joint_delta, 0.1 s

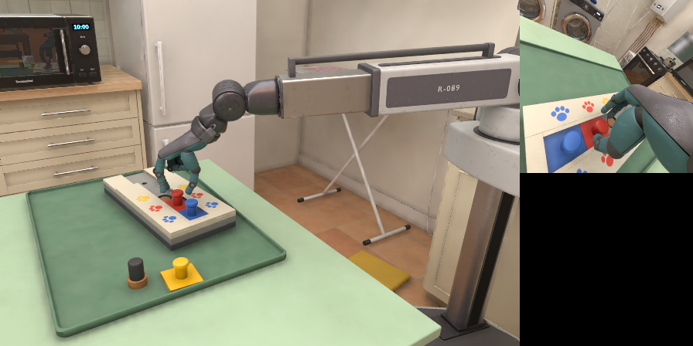R joints 14 86 160 -12 -49 23, 780 -191 88, 4 2 -100, 86 -51 2, 40, tips 15 20 122, 24 75 123, 6 75 123, -9 31 76, -18 32 68. Torso joints 635. Camera 886 647 470, -31 -87 -38, -94 33 2

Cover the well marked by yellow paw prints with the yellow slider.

R469517498468469549501t500500500i500501499m500500500r500500501l500500502
